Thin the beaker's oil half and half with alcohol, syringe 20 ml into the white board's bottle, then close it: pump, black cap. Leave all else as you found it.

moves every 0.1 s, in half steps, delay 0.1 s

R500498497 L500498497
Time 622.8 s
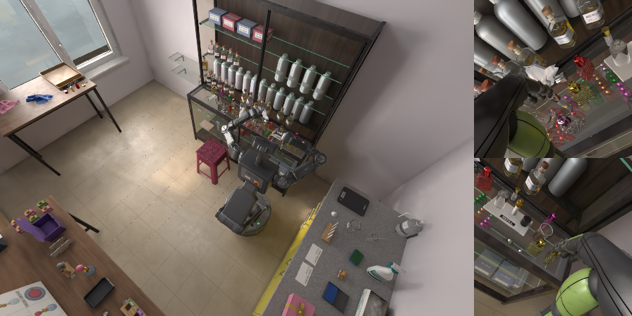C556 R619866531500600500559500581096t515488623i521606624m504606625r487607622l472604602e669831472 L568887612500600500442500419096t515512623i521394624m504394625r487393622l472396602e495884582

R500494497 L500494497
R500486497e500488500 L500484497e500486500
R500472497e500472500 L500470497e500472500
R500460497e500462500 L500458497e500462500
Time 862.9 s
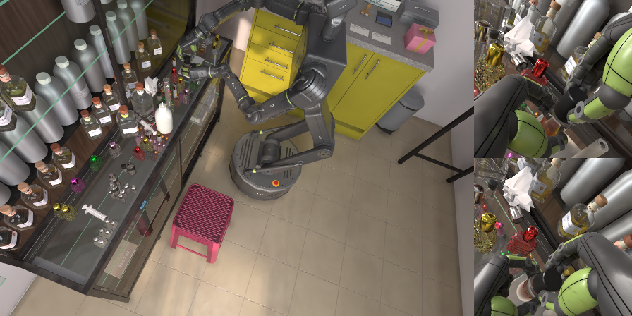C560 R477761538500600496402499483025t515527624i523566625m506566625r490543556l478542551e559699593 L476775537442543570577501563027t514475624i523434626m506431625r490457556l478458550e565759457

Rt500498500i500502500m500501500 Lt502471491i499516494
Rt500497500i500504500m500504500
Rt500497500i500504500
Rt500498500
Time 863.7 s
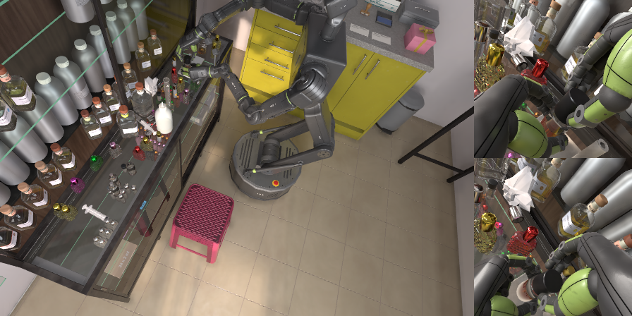C560 R477761538500600496402499483033t515522624i523571625m507570625r490543556l478542551e559700593 L476775537443543570577501563027t514476624i524435625m506432624r490457556l478458550e565759457

Ri500501500r500498507l501498506
Rr500499504
R502496499r500500504l500500503
R502494499r500500502l500500502
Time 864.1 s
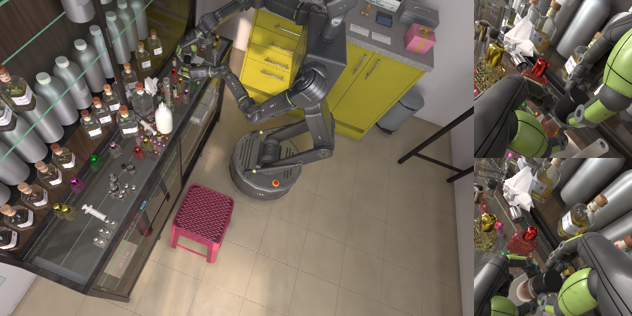C560 R477761538500600496402499483035t515522624i523572625m507572625r490541562l479539557e559699593 L476775537443543570577501563027t514476624i524435625m506432624r490457556l478458550e565759457

R502490499r500500502l500500502
R503484496503500501500r500500502
R503478496504500500500r500500502
R503476496504500500500r500499501l501500501
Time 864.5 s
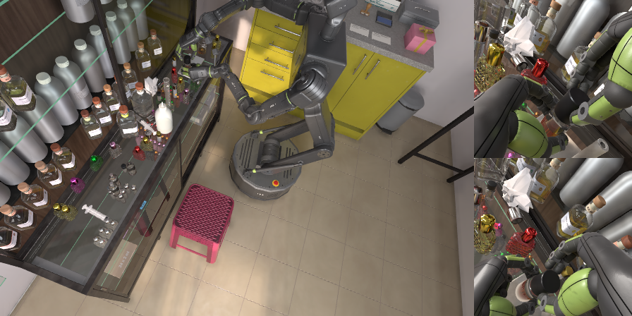C560 R477759538500600498402499483035t515522624i523572625m507572625r490541565l478539559e559698593 L476775537442543570577501563027t514476624i524435625m506432624r490457556l478458550e565759457

R501478497t500505500i500495500m500495500r500499501
R501484497502500499500
R503490496t500505500m500495500
Rt500505500i500495500m500495500
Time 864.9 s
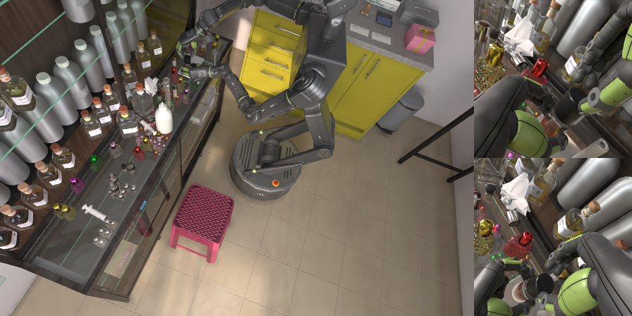C560 R477755538500600499402500483027t515526624i523568625m507568625r490540566l479539560e558696593 L476775537442543570577501563027t514476624i524435625m506432624r490457556l478458550e565759457

R502498499t500504500m500495500
Rt500504500i500495500m500495500 Lt504469489
R502500499t500504500i500495500m500495500
Rt500505500i500495500m500495500
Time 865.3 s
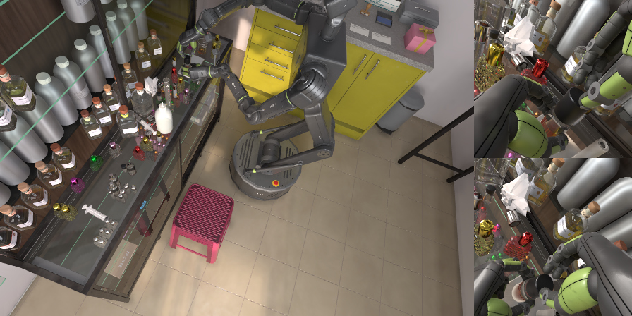C560 R477755538500600499402500483017t515531624i523563625m507562625r490540566l479539560e558696593 L476775537442543570577501563027t515476624i524435625m506432624r490457556l478458550e565759457

R502500499t500505500i500495500m500495500
Rt500505500i500495500m500495500
R504500498t500505500i500495500m500495500
Rt500505500i500495500m500495500
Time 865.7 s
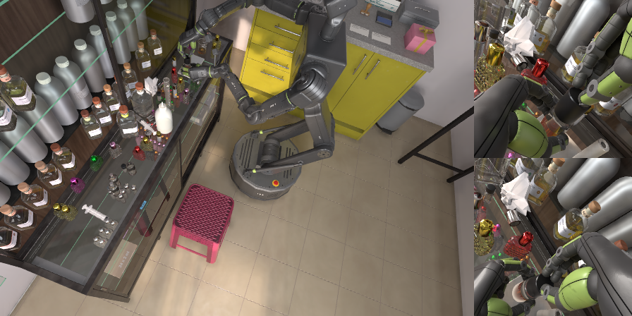C560 R477756538500600499402500483005t515536625i524557626m507556625r490540566l479539560e558696593 L476775537442543569577501563027t515476624i524435625m506432624r490457556l478458550e565759457

Rt500505500i500495500m500495500
Rt500504500m500499500
Rt501507497i499496498m499496498r500500499l500500499
R502500499t501516494i498492497m499492496r500500497l500500497
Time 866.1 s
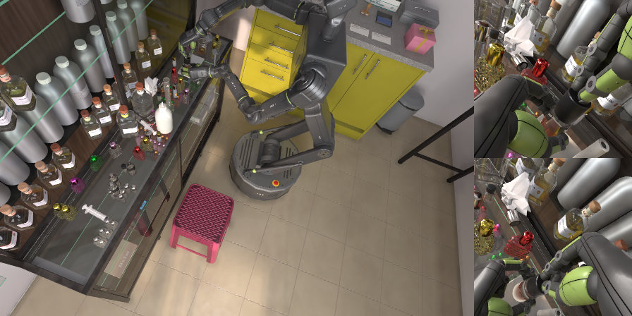C560 R478756538500600499402500483000t515541625i524552626m507552626r490540566l479539560e558696593 L476775537442543570577501563027t515476624i524435625m506432624r490457556l478458550e565759457

R502504499t503523490i497489495m499488494
R502508499r500500497
R504512498r500500497l501500498
R504516498502502499500l501501498
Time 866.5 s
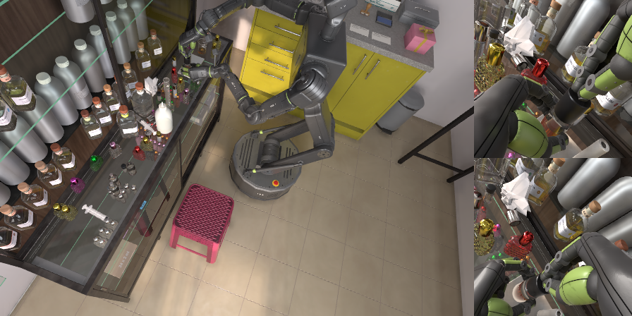C560 R477756538500600499402499483000t516544624i523550625m508549624r490540563l479539557e558697593 L476775537442543569577501564027t515476624i524434625m506432624r490457556l478458550e565759457

R504522498r500500497l501501498
R506526499r500500497l500500498
R506530499l500500498
R505536502r500501497l500500498
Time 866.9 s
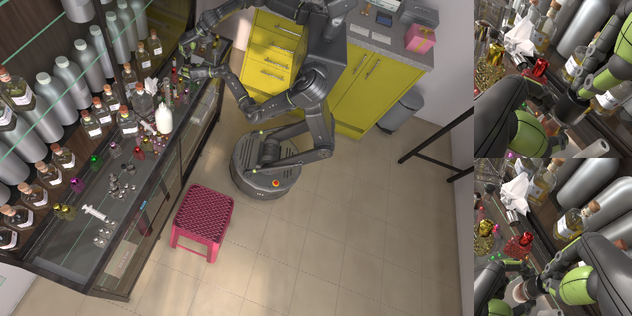C560 R477756538499600499401499483000t516544624i523550625m508549624r491540559l479540554e558697593 L476775537442543569577501564027t515475624i524434625m506432625r490457556l478458550e565759457

R507538501l500501498
R507544501
R506548499r499501499
R500500500501500497500l500501499 L499500498
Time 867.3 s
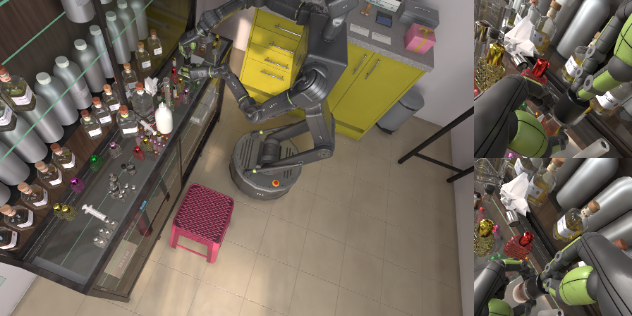C560 R478756538498600499401498483000t516544624i523550625m508549624r491541557l479541552e558698593 L476775537442543569577501564027t515475624i524434625m506432625r490457556l478458550e565759457

Rt502520491r499501499
Rr500502499
hold
hold
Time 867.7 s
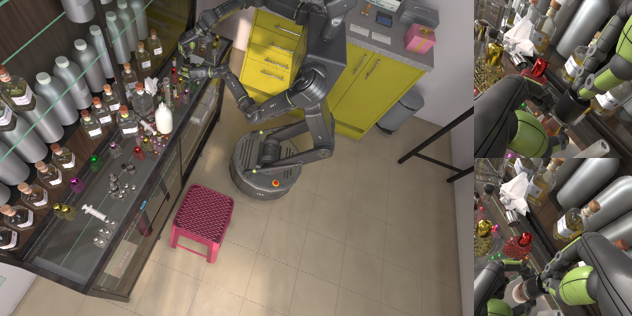C560 R477756538500600499401500483000t516544624i523551625m508549624r490542556l478542551e558698593 L476775537443543570577501563027t516475624i524434625m506432624r490457556l478458550e565759457

hold
R504500498502500499500 Lt501483496i498509498m500508498
Lt500498500i500501500m500501500
Lt500502500i500498500m500498500
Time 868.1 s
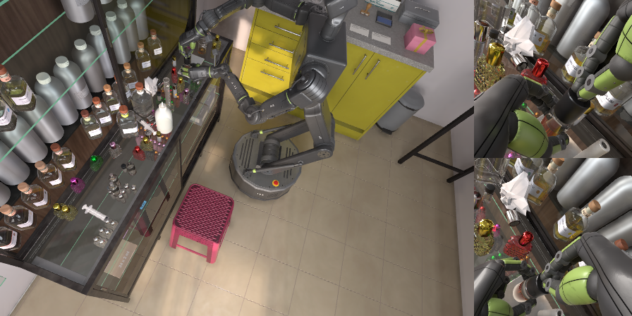C560 R477756538500600500401500483000t516544624i523551625m508549624r490543556l478542551e558697593 L476775537442543570577501563028t516476624i524434625m507432625r490457556l478458550e565759457

Lt500503500i500496500m500496500
Lt500508499i500490500m500491500r500501502l500501501
Lt499510499i500488500m500489500r500502504l500501503
Lt499508500i500491500m500493500r500502507l501502506
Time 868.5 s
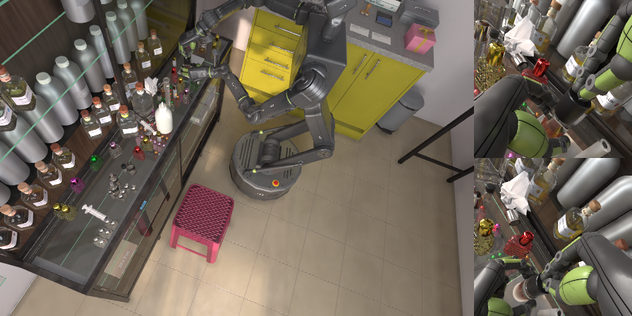C560 R477756538500600500401500483000t516544624i523550625m508549624r490543556l478542551e558697593 L476775537442543569577501564044t516484624i524425625m507423625r490458557l478459552e565759457

Lt499503500i500496500l501501504
Lt500499500l501503504
Lt500498500r500500502l501502503
R502496499 Lr500500502
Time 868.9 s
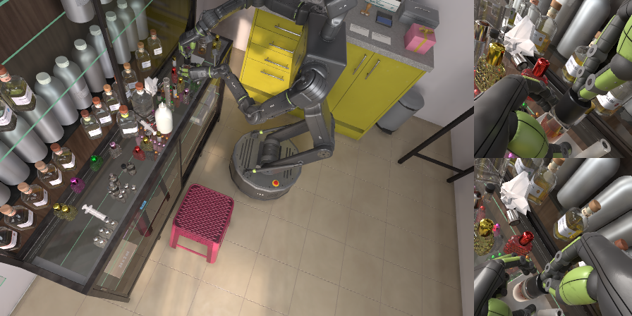C560 R477756538500600500401500483000t516544624i523551625m508549624r490543556l478542551e558697593 L476775537442543569577501563051t515487624i524421625m507420625r490459563l479461557e565759457

R502488499 Lr500500502
R504474498 Lr500500502l500499501
R504454498
R513444494t501517493i498492497m498493496r500500501 Ll500499501
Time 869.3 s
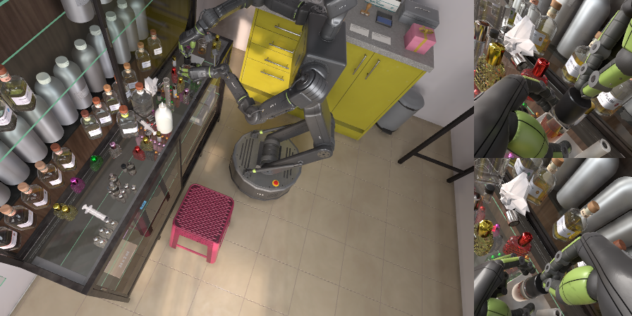C560 R478753538500600500401500483000t516544624i523551625m508549624r490543556l478542551e558695593 L476775537442543570577501563050t515486624i524421625m507420625r490459565l479461559e565759457

R527442487t500502498i500503500m499503499r500498504l501499503
R546448481t499483501i503519502m499518502r500497508l501498507e509468514 L503496496
R569454472t499477501i501519501m499523502r500498505l500498505e513466518 L507494492
R582460468t499477501i500517500m500520501r500499503l500499503 L514488482
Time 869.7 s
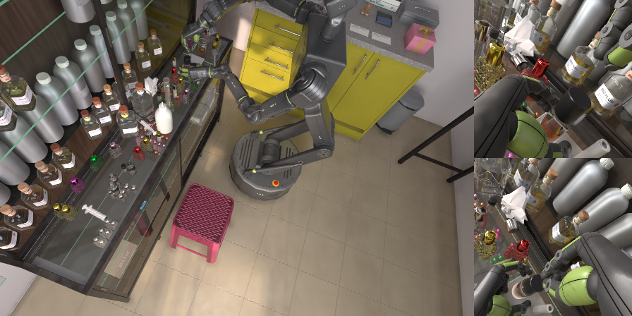C560 R485741536500600500401500483006t516538624i525560626m507558625r490541561l479540555e561688597 L476775537442543570577501563050t515486624i524421625m507420625r490459566l479461559e565759456

R585466469i499510499m499511499r500500502l500500502 L524482471
R571470473m499504499 L530474466
R550480479t500498500r500500502l500500502 L531476463
R527488487r500500502 L525480468
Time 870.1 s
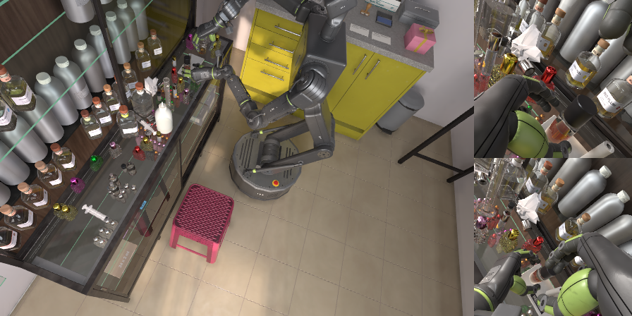C560 R501735530499600500401499483039t515520624i524574626m506574625r490540564l479540558e564685600 L481771531442543569577501564050t515486624i524421625m507420625r490459566l479461559e569763449

R511494495 L516486477
R504498498l500499501 L515490484
L522492490e507500486
L534490488e511504482
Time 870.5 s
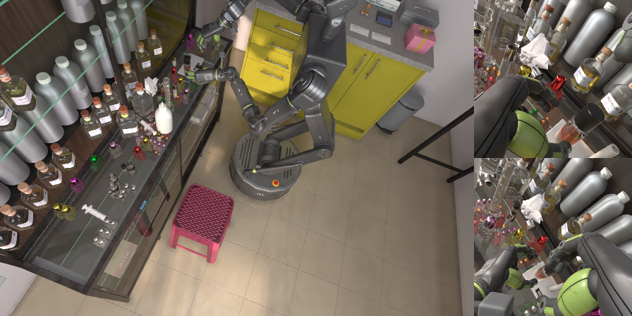C560 R503734529500600500401500483040t515519624i524574626m506574625r490540566l478539559e564685600 L485768526443543570577501564050t515486624i524421625m507420625r490459566l479461559e571763445

L552484480e526510475
L570484474e537516470
L573482472e540514468
L564484477e535510475
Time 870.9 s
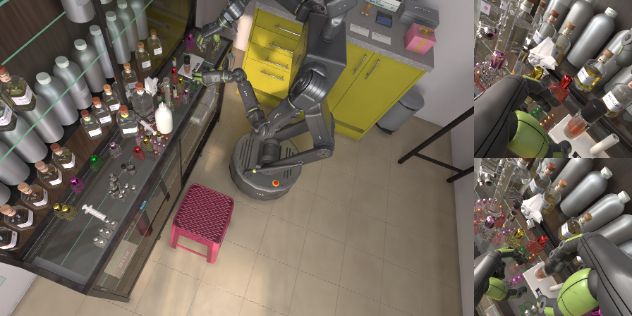C560 R503734529500600500401500483040t515519624i524574626m506574625r490540566l478539560e564685600 L497766522442543569577501564050t515486624i524421625m507420625r490459566l479461559e578766438

L543486484
L524492491
hold
hold
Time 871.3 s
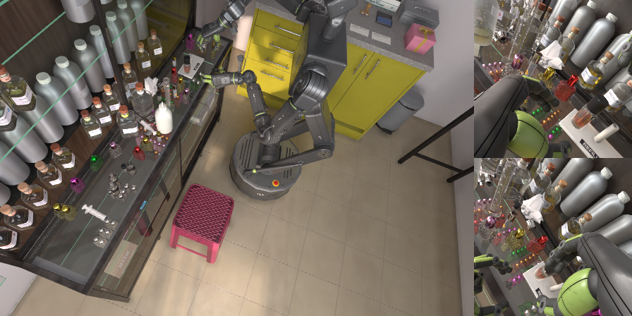C560 R503734529500600500401500483040t515519624i524574626m506574625r490540566l478539560e564685600 L505763519442543569577501564050t515486624i524421625m507420625r490459566l479461559e582767435

hold
hold
L503498501
hold
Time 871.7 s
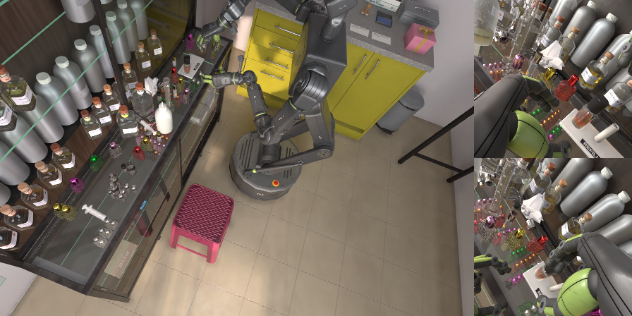C560 R503734529500600500401500483040t515519624i524574626m506574625r490540566l478539560e564685600 L505764519442543570577501564050t515486624i524421625m507420625r490459566l479461559e582767436

L503498501
hold
hold
hold
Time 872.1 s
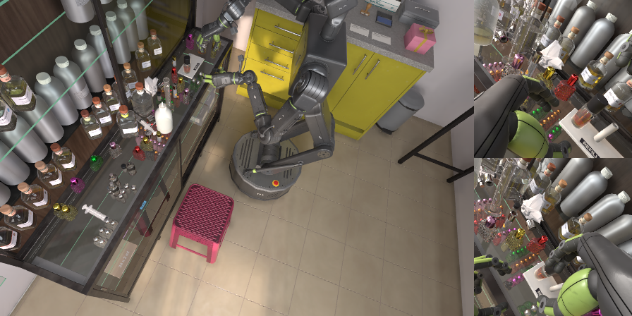C560 R503734529500600500401500483040t515519624i524574626m506574625r490540566l478539560e564685600 L506764519442543570577501564050t515486624i524421625m507420625r490459566l479461559e582767436

hold
hold
hold
hold
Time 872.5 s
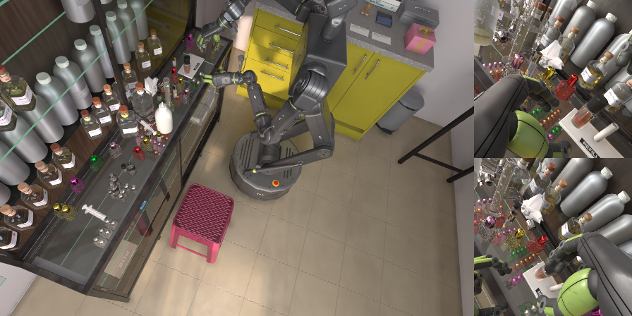C560 R503734529500600500401500483040t515519624i524574626m506574625r490540566l478539560e564685600 L506764519442543570577501564050t515486624i524421625m507420625r490459566l479461559e582767436

hold
hold
hold
hold
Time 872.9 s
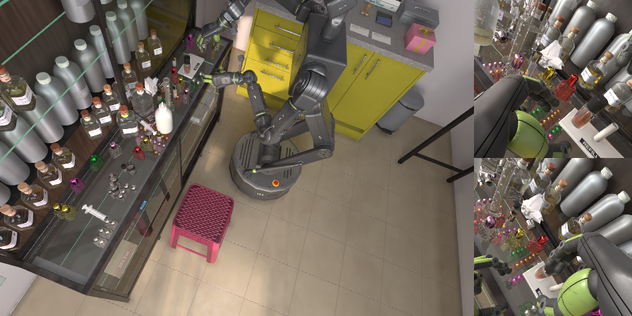C560 R503734529500600500401500483040t515519624i524574626m506574625r490540566l478539560e564685600 L506764519442543570577501564050t515486624i524421625m507420625r490459566l479461559e582767436

hold
hold
hold
hold
